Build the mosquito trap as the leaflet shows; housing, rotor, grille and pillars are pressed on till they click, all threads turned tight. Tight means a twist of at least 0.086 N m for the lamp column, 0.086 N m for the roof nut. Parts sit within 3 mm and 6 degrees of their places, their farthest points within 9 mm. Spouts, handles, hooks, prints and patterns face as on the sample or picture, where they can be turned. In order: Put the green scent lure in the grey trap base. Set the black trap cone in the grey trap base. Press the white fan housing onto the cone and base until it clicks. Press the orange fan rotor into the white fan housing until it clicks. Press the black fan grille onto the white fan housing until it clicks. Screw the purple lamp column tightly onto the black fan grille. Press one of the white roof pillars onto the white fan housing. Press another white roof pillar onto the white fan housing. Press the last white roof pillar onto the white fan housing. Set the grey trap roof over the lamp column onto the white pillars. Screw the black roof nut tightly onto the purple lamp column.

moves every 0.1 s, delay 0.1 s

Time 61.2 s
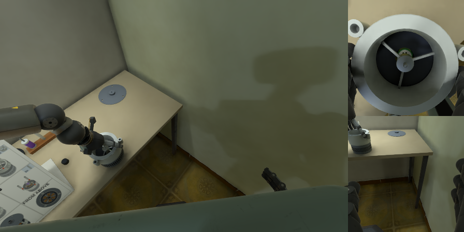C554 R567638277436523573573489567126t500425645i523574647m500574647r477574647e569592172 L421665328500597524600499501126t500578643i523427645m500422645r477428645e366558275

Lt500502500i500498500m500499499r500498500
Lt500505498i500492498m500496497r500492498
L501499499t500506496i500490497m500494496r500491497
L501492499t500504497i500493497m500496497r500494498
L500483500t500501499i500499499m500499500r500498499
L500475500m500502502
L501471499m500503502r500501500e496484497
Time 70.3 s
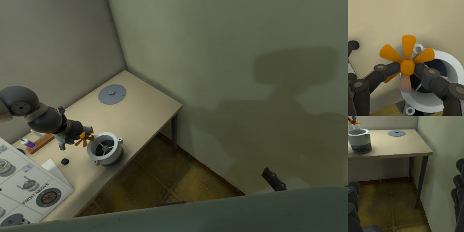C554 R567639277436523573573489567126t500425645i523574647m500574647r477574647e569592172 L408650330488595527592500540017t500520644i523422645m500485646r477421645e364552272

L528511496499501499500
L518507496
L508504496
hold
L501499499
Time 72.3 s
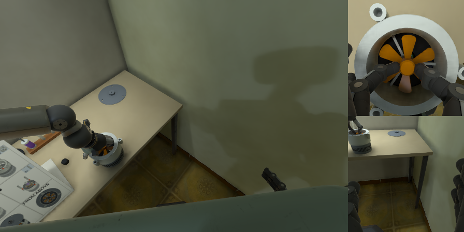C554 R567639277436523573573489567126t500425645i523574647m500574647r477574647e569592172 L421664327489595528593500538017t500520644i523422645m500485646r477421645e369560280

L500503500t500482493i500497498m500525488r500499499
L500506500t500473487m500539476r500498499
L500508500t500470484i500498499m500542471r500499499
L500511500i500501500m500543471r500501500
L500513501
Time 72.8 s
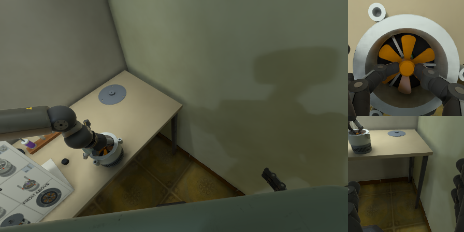C554 R567639277436523573573489567126t500425645i523574647m500574647r477574647e569593172 L420666328489595529593500537015t500518643i523420644m500485645r477420644e369561281

L499515501i500502501r500502501
Lt500473486
hold
hold
L499508500
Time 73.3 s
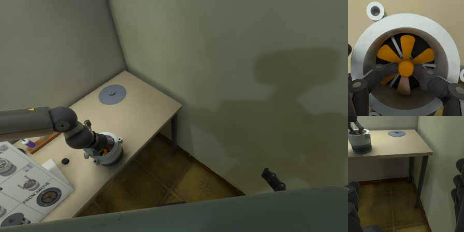C554 R567639278436523573573489567126t500425645i523574647m500574647r477574647e568593173 L420666329488595529593500538015t500517642i523422645m500484645r477422645e369561282

L499502499
L499496499
L499492499
L500493499t500474487i500501501m500541474r500501500
Lt500473487m500542473
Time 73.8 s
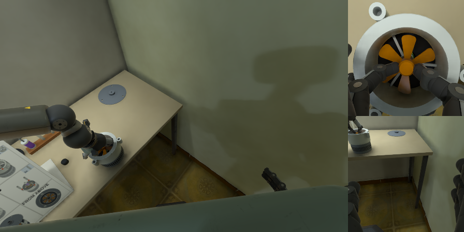C555 R567638277436523573573489567126t500425645i523574647m500574647r477574647e569592171 L420664327489595528593500538015t500518643i523422645m500485645r477423645e369560280

Lt500472486i500501500m500543471
L501497499t500472485
Lr500499500
hold
L501499499
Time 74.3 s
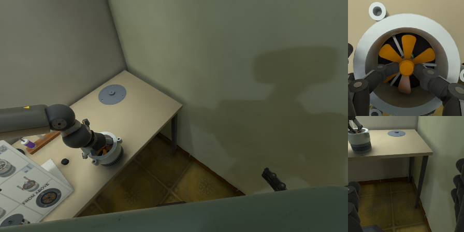C555 R567638277436523573573489567126t500425645i523574647m500574647r477574647e569592171 L420664327489595528593500538015t500518643i523423645m500485645r477422645e369560280

L501502499e501499502
L501505499t500478490m500535480e502500503
L501504499t500492497m500513495
Lt500501500m500500501
Lm500499500
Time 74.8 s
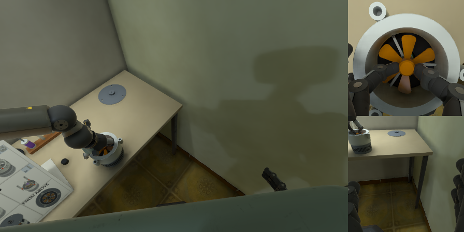C554 R567638277436523573573489567126t500425645i523574647m500574647r477574647e568592172 L421665327489595528593500537018t500520644i523423645m500485646r477422645e369559281

L498500499m500499500
Lt500500499m500499500
Li500497499m500497500r500497499
hold
L500499499t500499500m500498500
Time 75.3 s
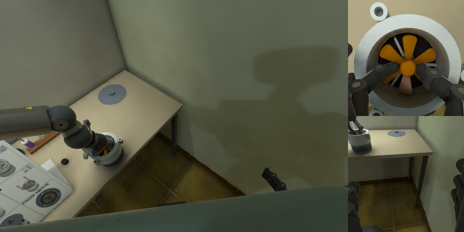C554 R567638277436523573573489567126t500425645i523574647m500574647r477574647e569592172 L421665327489595528593500537023t500522643i523421644m500482646r477420644e370559281

L500493499r500499499
L500487500t500501500m500498500
L500484501t500506500i500490495m500493500r500491495
L501485503t500511501i500486492m500489501r500486492
L503486513i500486492m500490500r500486492
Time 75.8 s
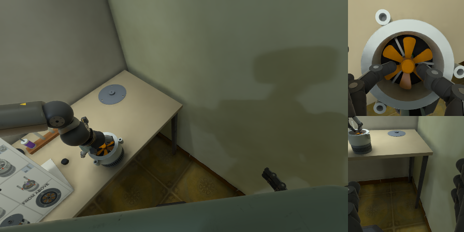C554 R567638277436523573573489567126t500425645i523574647m500574647r477574647e569592172 L421659328489595528593500538033t500526644i523413641m500476646r477412640e369557280

L505487523500499500500t500506501i500487491m500493500r500488491
L506486534i500490492r500491493
L507485542i500493494r500493494
L507485544
L507484543500499500500t500501500i500497498e519489524
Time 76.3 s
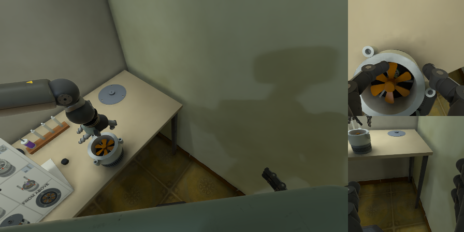C555 R567638277436523573573489567126t500425645i523574647m500574647r477574647e569592171 L424651349489595528592500539045t500532645i523399630m500469646r477399630e376553290

L506485540
L506486535r500498498
L505490526
L503492517i500499499
L501496507
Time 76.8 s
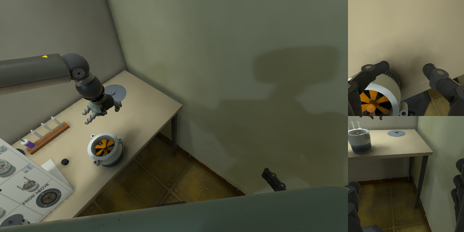C555 R567639277436523573573489567126t500425645i523574647m500574647r477574647e569592171 L426646364488595528592500539046t500533645i523399630m500469646r477399631e384550299

L500498501500499500500
hold
hold
hold
B500505500
B500515500
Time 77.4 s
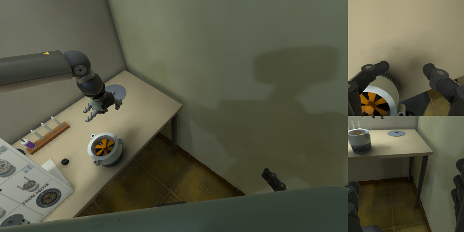C555 R567639277436523573573489567126t500425645i523574647m500574647r477574647e568592171 L425645365488595527592500540046t500533645i523399630m500469646r477399631e384550299

B500526501
B500536502
B500544502
B500552502
B500557502
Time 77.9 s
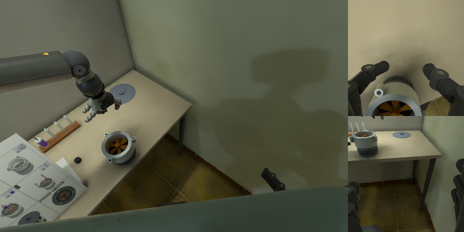C555 R567639277436523573573489567126t500425645i523574647m500574647r477574647e571592172 L425646365488595527592500540046t500533645i523399630m500469646r477399631e388550299

B500562502
B500564502
B500564502
B500563503
B500560503
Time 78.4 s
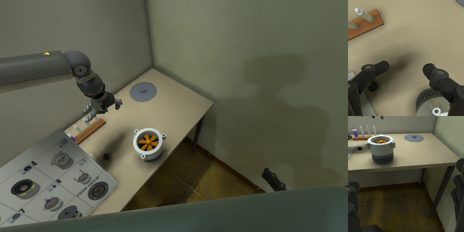C555 R567639277436523573573489567126t500425645i523574647m500574647r477574647e569592171 L426646365488595527592500540046t500533645i523399630m500469646r477399631e385550299

B500556502
B500550502
B500543502
B500534501
B500524500
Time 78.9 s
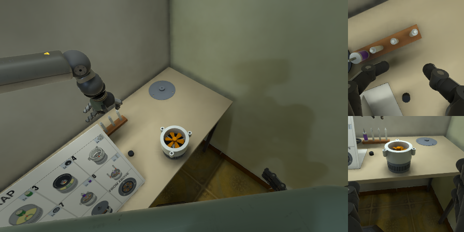C554 R568639277436523573573489567126t500425645i523574647m500574647r477574647e570592172 L426646365489596527592499540046t500533645i523399630m500469646r477399631e386550299

B500513501
hold
hold
hold
hold
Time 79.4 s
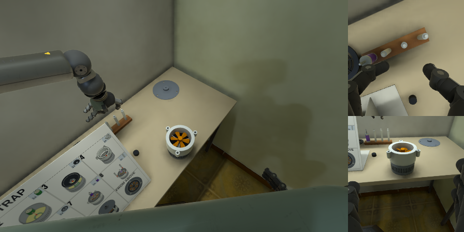C555 R567639277436523573573489567126t500425645i523574647m500574647r477574647e568592171 L426645365488595527592500540046t500533645i523399630m500469646r477399631e384550299

hold
hold
hold
hold
hold
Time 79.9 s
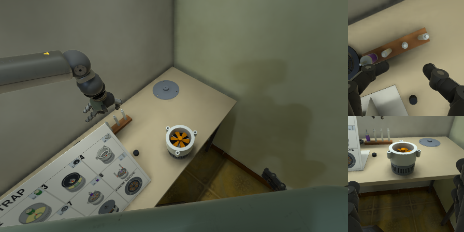C555 R567639277436523573573489567126t500425645i523574647m500574647r477574647e569592171 L426646365488595527592500540046t500533645i523399630m500469646r477399631e385550299

L495499494
L486500488
L474503480501500500500
L467506474502500501500
L461509470502500501500
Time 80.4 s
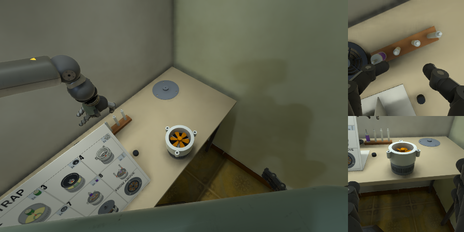C555 R567639277436523573573489567126t500425645i523574647m500574647r477574647e569592171 L416647357487595529592500540046t500533645i523399630m500469646r477399631e376551290

L461512470502500501500
L460517469502500501500
L463521470502501501500
L464526471502501501500
L467530473502500501500
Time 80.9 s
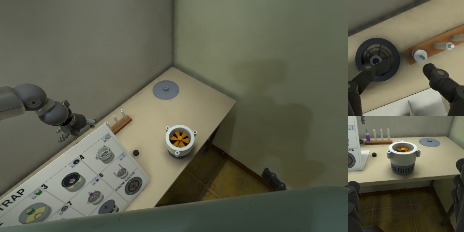C554 R567639277436523573573489567126t500425645i523574647m500574647r477574647e569592172 L395658341486594532592500539046t500533645i523399630m500469646r477399631e363556268

L471532477502500501500
L477532481502500501500e494508481
L484525486e497505489
L490517491
L496508496
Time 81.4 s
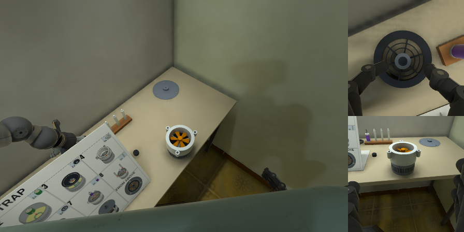C554 R567639277436523573573489567126t500425645i523574647m500574647r477574647e569592172 L383673333485593534592500539046t500533645i523399630m500469646r477399631e360560259

hold
hold
L501507500498499499500
L501517501496497498500
L501523502495497498500
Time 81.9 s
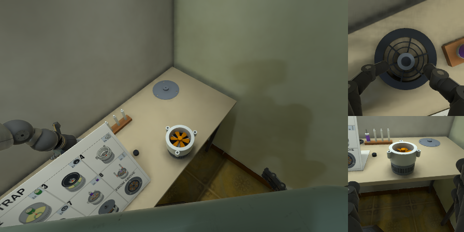C554 R567639277436523573573489567126t500425645i523574647m500574647r477574647e569592172 L383678333486594531591500541046t500533645i523399630m500469646r477399631e361561262

L501525502496497498500t500499500m500501500r500498498
L501521501498498499500t500496500m500504500
L501515499
L501507499500500500500t500496500m500504500
Lt500496500m500504500
